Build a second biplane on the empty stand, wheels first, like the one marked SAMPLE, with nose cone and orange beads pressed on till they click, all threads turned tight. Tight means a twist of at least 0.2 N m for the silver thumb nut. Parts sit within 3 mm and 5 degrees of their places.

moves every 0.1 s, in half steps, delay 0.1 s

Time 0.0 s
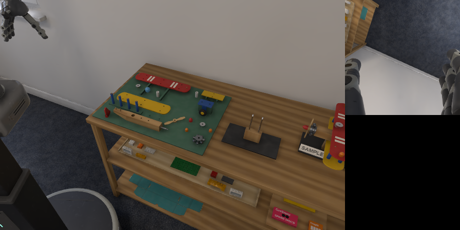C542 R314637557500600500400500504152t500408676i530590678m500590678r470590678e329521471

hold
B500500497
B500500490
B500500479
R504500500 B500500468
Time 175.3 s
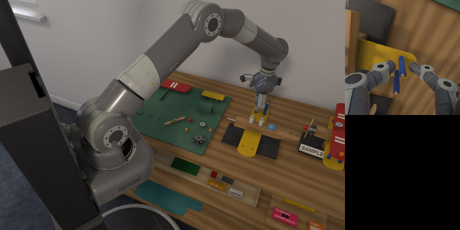C542 R594687476501600505518495598024t500475676i530625657m500522678r470620661e519570428

R474454503i500501499r500503497
R452464508500498500500r500503497
R431478513500496500500m500501500r500503497
R413492516500496500500
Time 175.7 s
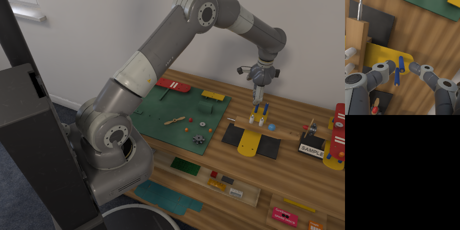C542 R588676477501600505518495598024t500475676i530623658m500522678r470619662e513561426

R399502519500496502500r500507494
R395506521498496502500i500502498
R395504521498494500500r500507494
R395504521500494500500
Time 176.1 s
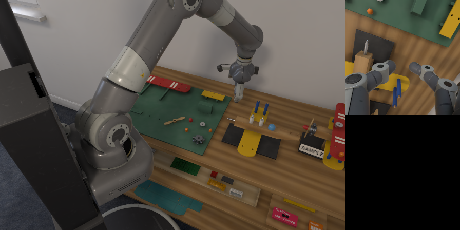C542 R570676480501600506515494599025t500475676i530623658m500523678r470619662e502551427

R395506519500496502500
R395506519500496502500
R395506521500494500500
R395504521500494500500e446480507
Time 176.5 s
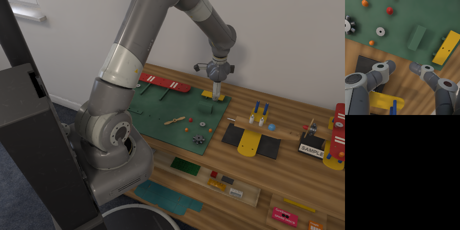C542 R543677485501600506511494599025t500475676i530623659m500523678r470625657e491544427

R395506521500496502500
R395506521500496502500
R395506519500494500500
R395506519500494500500
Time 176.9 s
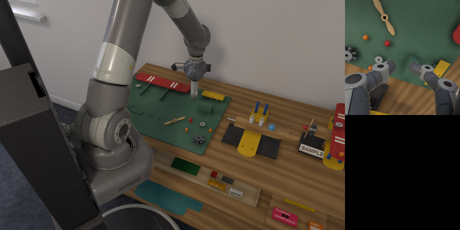C542 R520679490500600506507494600025t500475676i530623659m500523678r470625657e479540428

R395506521500494500500
R395506521
R395506521500496502500
R395506521500494502500
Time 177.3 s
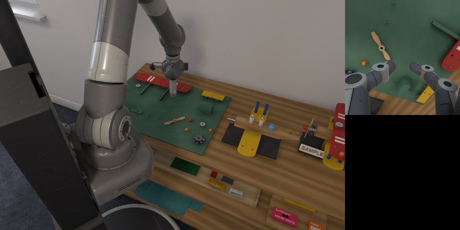C542 R499680494501600506504494600025t500475676i530623659m500523678r470625657e469538429

R397504521500494500500
R395504521500494500500
R395506519
R395506519502496500500
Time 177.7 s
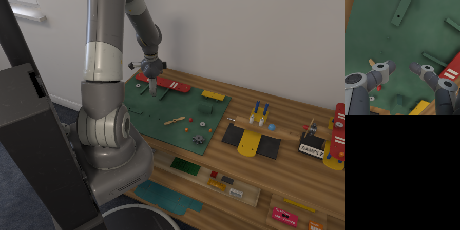C542 R475681499500600506500494600025t500475676i530623659m500523678r470625657e459538431

R395506521502494500500
R395506521500494502500
R397506519500494502500
R409504518502496500500e450512508
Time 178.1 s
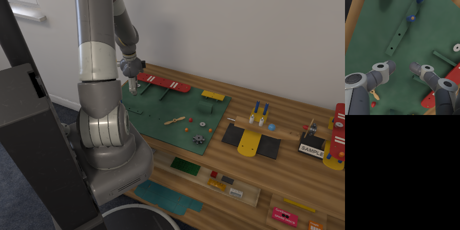C542 R452682504500600507496493600025t500475676i530623659m500523678r470625657e448540434

R425504514502496500500
R445502511
R470502505
R486500501
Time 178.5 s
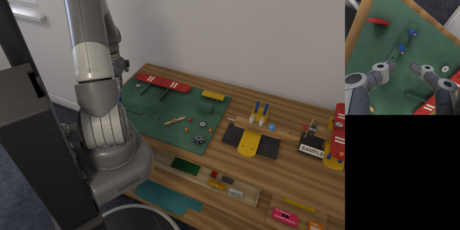C542 R432684508500600507493493600025t500475676i530623659m500523678r470625657e439543435

hold
hold
hold
hold
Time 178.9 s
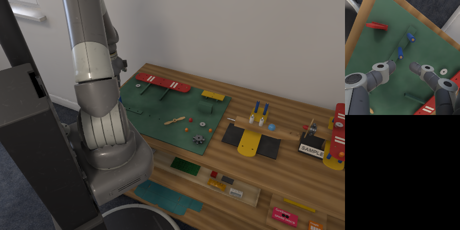C542 R430684508500600507493493599025t500475676i530623659m500523678r470625657e438543435

R500506500
R500514500
R500524500
R500532500
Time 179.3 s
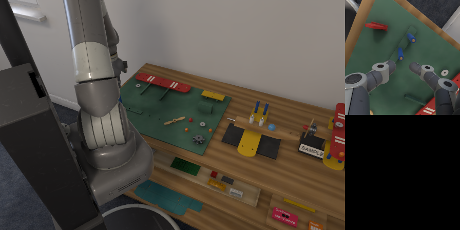C542 R430686508499600507493493599025t500475676i530623659m500523678r470625657e438544436

R502540500
R502546502
R500548500
R498542498
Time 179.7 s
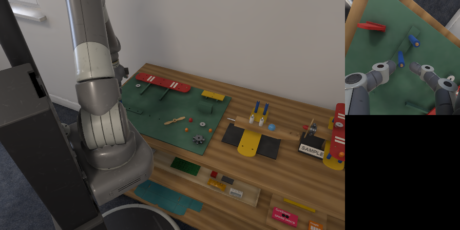C542 R430695508500600507493493599025t500475676i530623659m500523678r470625657e438548441

R500534498
R500528500
R500518500
R500510500
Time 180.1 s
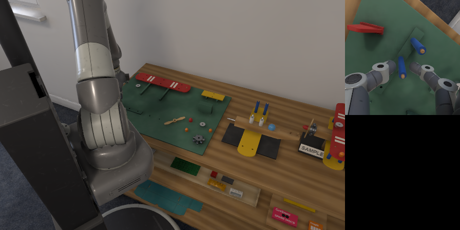C542 R430703508499600507493493599025t500475676i530623659m500523678r470625657e437553446

hold
hold
Rt500504500i500502498m500496500
Rt500505500m500495500
Rm500495500
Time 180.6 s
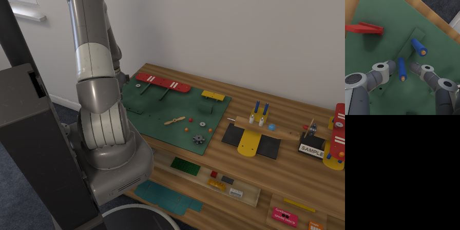C542 R430704508499600507493493599024t500475676i530623659m500523678r470625657e437554447

Rt500505500m500495500
Rt500505500m500495500
Rt500505500m500495500
Rt500505500m500494500
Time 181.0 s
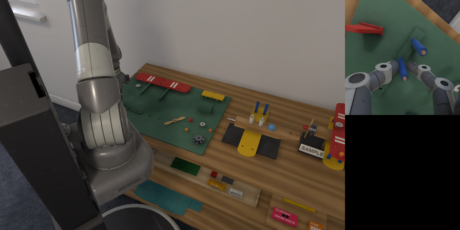C542 R430704508499600507493493599014t500480676i530622659m500517678r470625657e437554446

Rt500502499m500495498
Rt500506497i500499500m500489495r500497503
Rt500510495i500495504m500483492r500493506
Rt500511495i500492506m500483492r500491508
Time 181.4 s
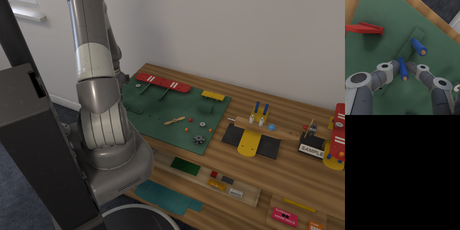C542 R430703508499600507493493599009t500482676i530622660m500515679r470625657e437554446

R500496498t500512495i500493505r500492507
R500492498i500496503m500483493r500492506
R502482500i500499501r500492506
R502472500r500494504
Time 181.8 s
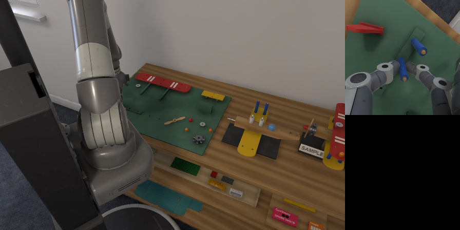C542 R430703508499600507493493599007t500483675i530608670m500514678r470616665e437553446

R500468500i500501499r500495504
R500466498
R500474498
R500482500i500497502r500499500
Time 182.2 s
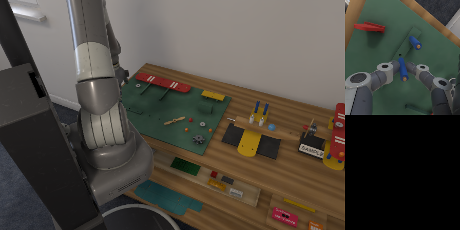C542 R430696508499600508493492599007t500483675i530608670m500514678r470608670e438549442

R500492500i500495503
hold
hold
R508494494500502500500
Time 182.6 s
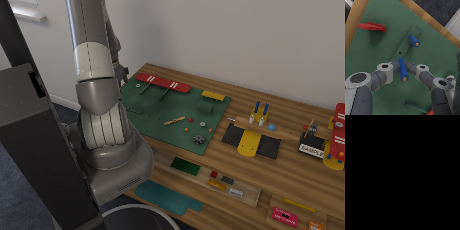C542 R430694508499600507493493599007t500483675i530605672m500514678r470602674e438548441

R521488487500506500500i500498501
R539480476500512500500
R558476467500518500500
R572474457500522500500
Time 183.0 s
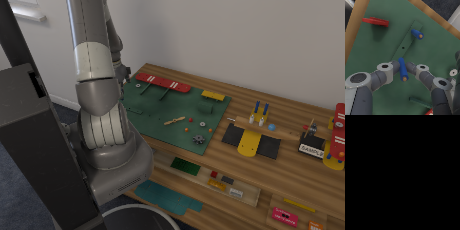C542 R433692506500600507496493600007t500483675i530603673m500514678r470601674e440545438

R582474452500524500500i500498501
R589478448500526500500
R589480446500528500500
R589482446500528500500
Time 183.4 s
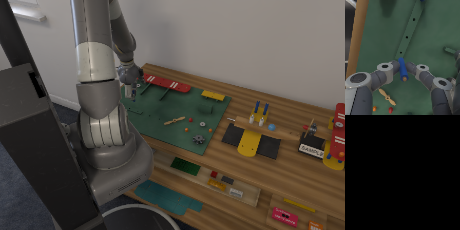C542 R452686495501600508516492598007t500483675i530601674m500514678r470601674e447538430

R589482446498526500500
R591484448498526498500e521482471
R589486448500526498500e519484473
R589486448500528500500e523486473
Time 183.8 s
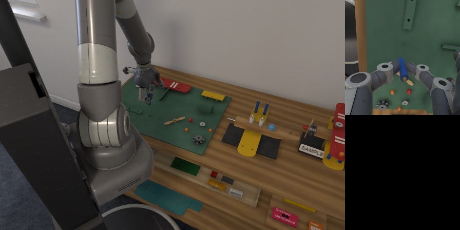C542 R473682483503600508537492593007t500483675i530600674m500514678r470601674e454533422

R591488446498528500500e525490473
R591488446498528498500e525492475
R589488446500528498500e525492479
R589488448500526500500
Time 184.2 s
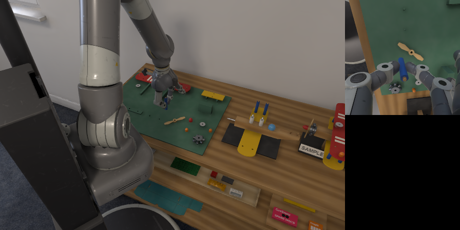C542 R493679471505600507556492583007t500483675i530600674m500514678r470601674e460530416

R591490446500526498500
R591492448500528498500
R589492446498528498500
R591492446498526500500
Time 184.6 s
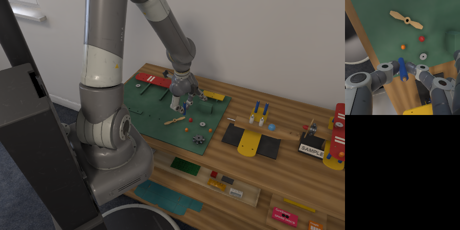C542 R513676459506600507572491569007t500483675i530600674m500514678r470601674e467529412

R591494448500526500500
R591496446500528498500
R589496446500528498500
R591496448500528498500
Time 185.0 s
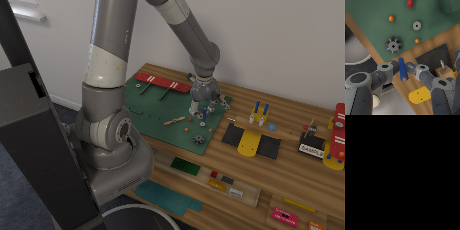C542 R531675448507600505583491555007t500483675i530600674m500514678r470601674e474530411

R591500446498528498500
R591502446500526498500
R589506446500526498500
R589512448500528498500e549528518
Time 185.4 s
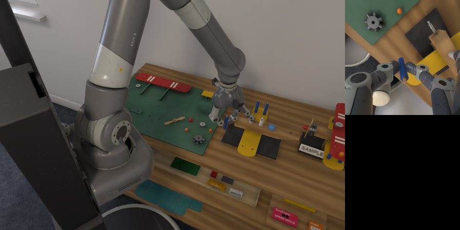C542 R551675436509600503593491535007t500483675i530600674m500514678r470601674e484533412

R584518452500526498500
R574522458500522498500
R560524463500518498500
R539522476500512498500
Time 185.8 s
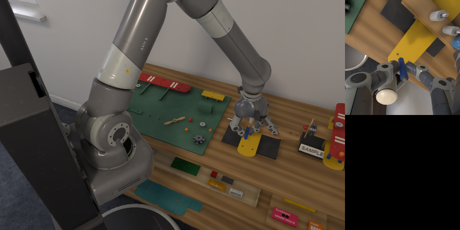C542 R572679424509600501599490514007t500483675i530600674m500514678r470601674e496540415

R523518487500506498500
R510510494
hold
hold
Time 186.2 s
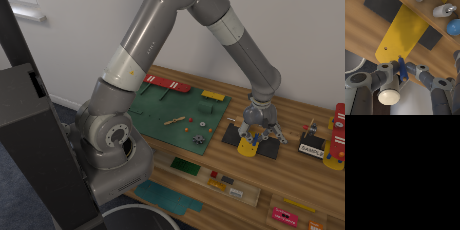C542 R578683420510600501599490508007t500483675i530600674m500514678r470601674e502544416

hold
hold
R498504500
R498508500500502500500
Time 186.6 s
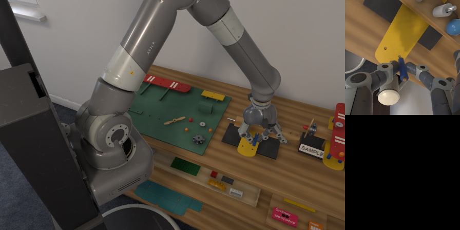C542 R578683420510599501599490508007t500483675i530600674m500514678r470601674e501544416

R500514498
R500516498
R500516500
R498516500
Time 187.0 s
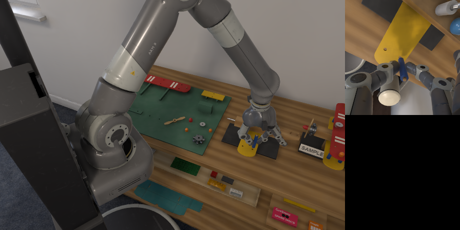C542 R578686420510599501599490507007t500483675i530600674m500514678r470601674e503545416

R498512500
R500508500
R500504500
R500502500
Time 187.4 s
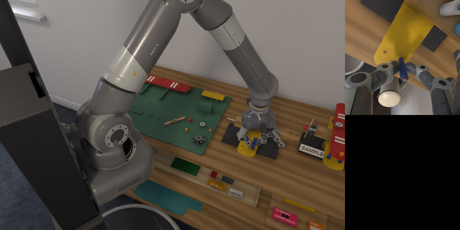C542 R578688420510599501599490507007t500483675i530600674m500514678r470601674e504546417

hold
hold
Rt500506498m500491497r500503498
Rt500499500m500499500r500501500
Rt500498500m500501500
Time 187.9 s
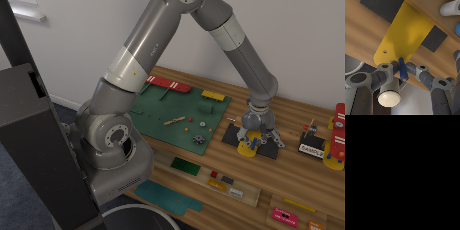C542 R578689420510599501599490507007t500483675i530600674m500514678r470601674e504546417

Rt500497500m500503500
Rt500497500m500504500
Rt500494500i500507496m500507500r500507496
Rt500495500i500514491r500513492
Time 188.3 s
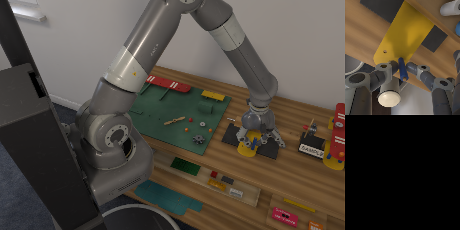C542 R578689420510599501599490507013t500480676i530600674m500517678r470602674e504546417

Ri500519487
Ri500517488r500514489
Ri500512491
Ri500507494r500509493
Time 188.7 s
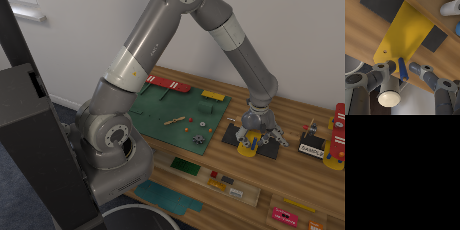C542 R578689420510599501599490507023t500476676i530617663m500522678r470613667e504546417

R500494500r500508493
R498484500r500508493
R496470498i500503497r500505496
R492458500r500505496
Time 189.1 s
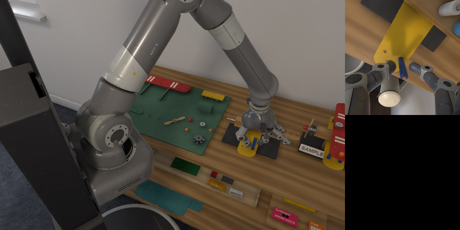C542 R578687420510599501599490507024t500476676i530622660m500523678r470619662e503546417

R484450507i500504496r500505496
R471450515500498502500
R455456526i500504496
R438470535500496500500t500499500
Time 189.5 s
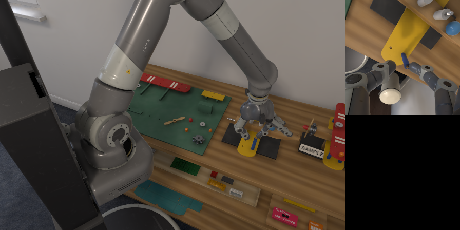C542 R574677421510599501599490508024t500476676i530622660m500523678r470624658e496539414

R424484544
R413494550498496502500
R411500552498496502500
R411502554500496502500
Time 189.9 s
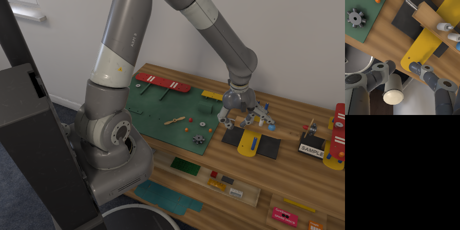C542 R560672429511599502599489510024t500475676i530622660m500523678r470625657e483533413

R411504554500494502500
R411504554
R411504554500496502500e452494506
R409506552500494502500
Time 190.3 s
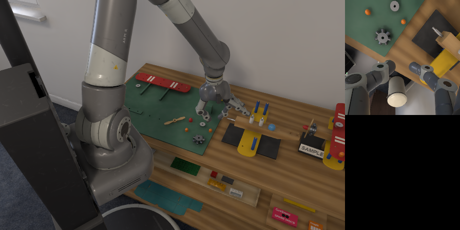C542 R538673443510599502599490513025t500475676i530622660m500523678r470625657e472530413

R409506552
R411506552500496502500
R413506554500494502500
R411508552
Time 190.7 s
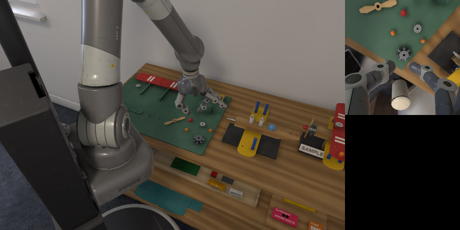C542 R517674455510600502598490517025t500475676i530622660m500523678r470625657e461529414

R409508552500496502500
R411506552500496502500
R411506552500496502500
R411508552500494502500
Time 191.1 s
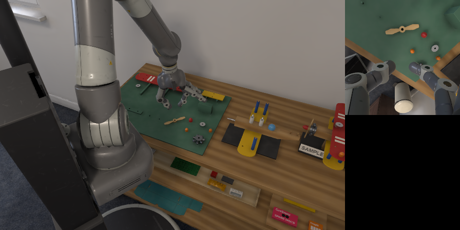C542 R497676467509600501598491520025t500475676i530622660m500523678r470625657e453530417

R411508554
R411508554502496502500
R411508552502494502500e455516520
R413508552e453518520
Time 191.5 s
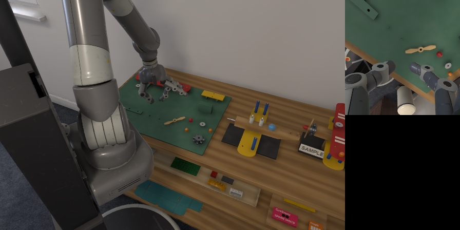C542 R477678479508600502597492523025t500475676i530622660m500523678r470625657e444532421

R411508552500496500500
R411508552500494500500
R411508552
R409510552502496502500
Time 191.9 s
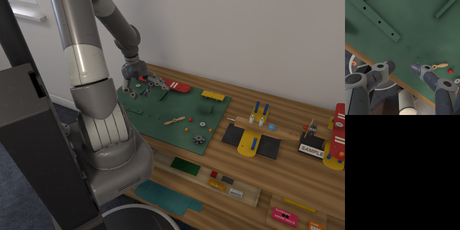C542 R458679490508600502596491527025t500475676i530622660m500523678r470625657e434537425

R411510552500494502500
R411508552500494502500
R411508552502496502500
R417508550502496502500
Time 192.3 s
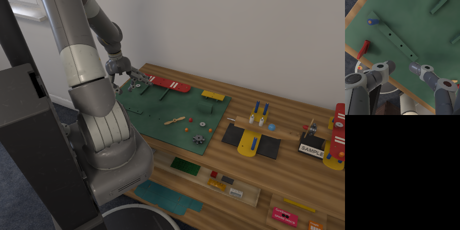C542 R440681501508600501595492530025t500475676i530622660m500523678r470625657e424543431

R428508543
R444506533
R463504522502498500500
R481502511
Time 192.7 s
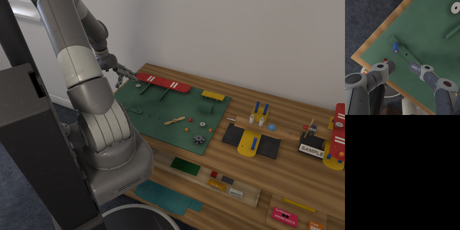C542 R421683512507600502595493532025t500475676i530622660m500523678r470625657e417550435

R494500504500498502500
hold
hold
hold
